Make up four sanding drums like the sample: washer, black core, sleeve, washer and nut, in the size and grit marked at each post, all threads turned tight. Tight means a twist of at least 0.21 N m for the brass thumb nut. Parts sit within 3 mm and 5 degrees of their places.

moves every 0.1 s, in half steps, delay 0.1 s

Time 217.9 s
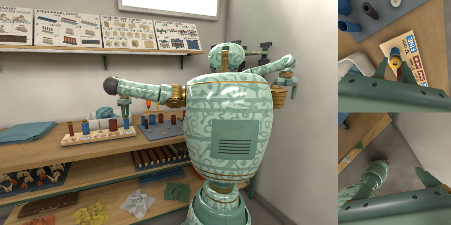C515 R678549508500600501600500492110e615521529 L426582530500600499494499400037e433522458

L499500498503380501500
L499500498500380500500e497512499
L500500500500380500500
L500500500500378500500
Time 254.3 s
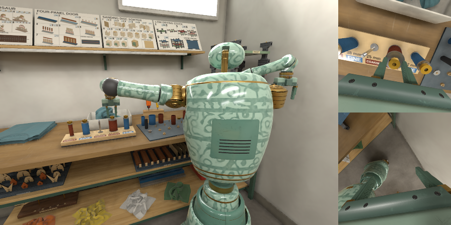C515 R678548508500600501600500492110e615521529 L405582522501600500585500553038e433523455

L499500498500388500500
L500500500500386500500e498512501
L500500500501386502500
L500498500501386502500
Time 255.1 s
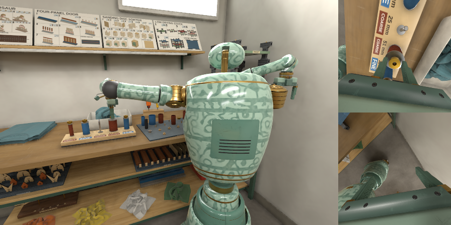C515 R678549508500600501600500492110e615521529 L405582522500600500441501581038e432526455

L500500500500386500500
L501500497500386500500
L501500497500386500500e498512501
L500498500501388502500
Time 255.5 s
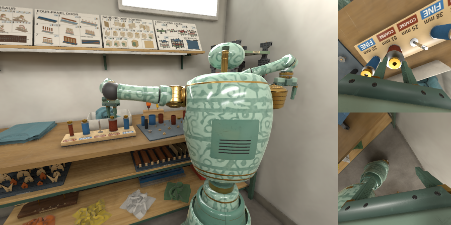C515 R678548508500600501600500492110e615521529 L405582522500600499401500512038e432528454

L500498500501388502484
L502500499500414500500
L501500497502458499500
hold
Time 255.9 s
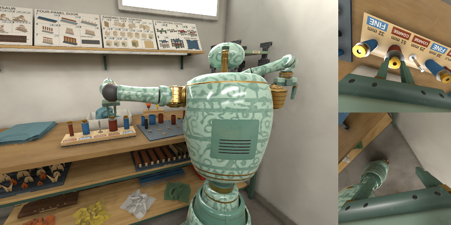C515 R678548508500600501600500492110e615521529 L405582522500600499415500447029e432529454

hold
L502500499499530498490
L502500499499576498500
L502500499500606500500e500498500
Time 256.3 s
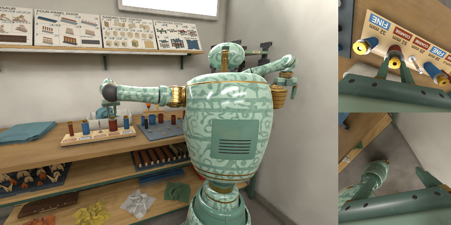C515 R678548508500600501600500492110e615521529 L405582522500600500409500458029e432528454

L501500497500614500500
L501500497498616501500
L499500498498616501500
L499500498498614501500e501494502
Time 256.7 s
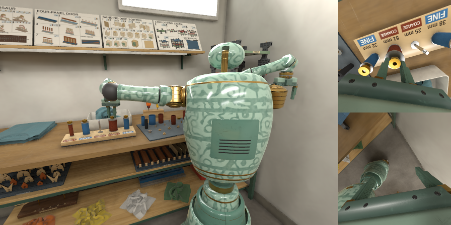C515 R678548508500600501600500492110e615521529 L405582522500600500408500538029e432527454

L499500498500616500500
L499500498500616500500
L498498501498616501500
L498498501498616501500e499498504
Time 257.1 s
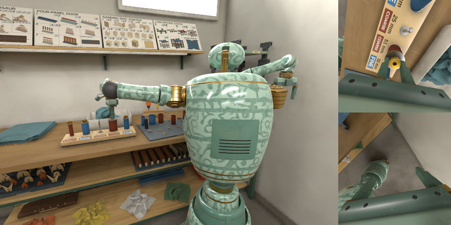C515 R678549508500600501600500492110e615521529 L405582522500600500466500594029e432525454

L498498501500616500500
L498498501500614500500
L498498501500614500500
L498498501500616500500
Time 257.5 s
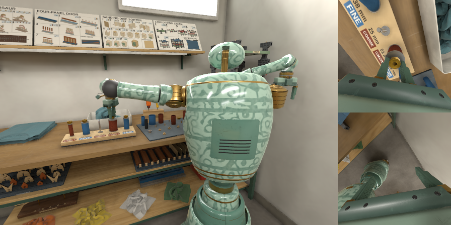C515 R678548508500600501600500492110e615521529 L405582522501600499547500588029e433523455

L499498503500616500500e501496502
L499498503500616500500
L499498503500616500500
L499498503500616500500
